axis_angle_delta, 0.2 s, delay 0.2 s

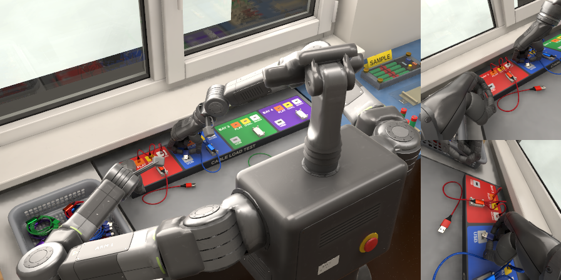R 580 -20 30, -2 -7 -100, 58 81 -7, 7, tips 17 31 106, 18 63 108, 7 43 74, -10 41 66, -22 39 60. L 497 169 67, 6 -35 -94, -99 12 -11, 0, tips 17 -40 106, 19 -52 107, 6 -44 68, -10 -42 61, -22 -41 55. Base. Camera -482 551 1160, 64 -39 -67, -52 -85 0

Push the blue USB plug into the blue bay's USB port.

right position: 0.0 0.0 0.0; gripper: 0.2; thumb: 0.1 0.2 -0.2; index: 0.1 -0.6 -0.2; middle: 0.0 0.0 0.0; ring: 0.0 0.0 0.0; little: 0.1 0.0 0.0
left position: 0.0 0.0 0.0; thumb: 0.0 -0.1 0.0; index: 0.1 0.2 -0.1; middle: 0.0 0.0 0.0; ring: 0.0 0.0 0.0; little: 0.1 0.0 -0.1
base: 0.0 0.0 0.0
